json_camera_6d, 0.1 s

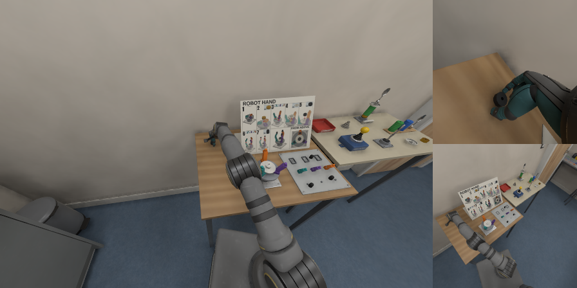R -23 -10 889, 0 70 71, -31 -68 66, 24, tips 13 14 104, 13 65 106, 5 36 62. Base. Head 9 46. Camera 636, 0 -70 -72
{"arm": {"position": [-0.023, -0.010, 0.889], "rotation": [-0.951, 0.221, -0.216, -0.309, -0.680, 0.665], "gripper": 0.024, "thumb": [0.013, 0.014, 0.104], "index": [0.013, 0.065, 0.106], "middle": [0.005, 0.036, 0.062]}, "base": [0.000, 0.000, 0.000], "head": [0.155, 0.798]}

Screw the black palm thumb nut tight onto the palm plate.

{"arm": {"position": [-0.023, -0.010, 0.889], "rotation": [-0.951, 0.221, -0.216, -0.309, -0.680, 0.664], "gripper": 0.023, "thumb": [0.013, 0.016, 0.104], "index": [0.013, 0.062, 0.106], "middle": [0.006, 0.037, 0.062]}, "base": [0.000, 0.000, 0.000], "head": [0.156, 0.798]}
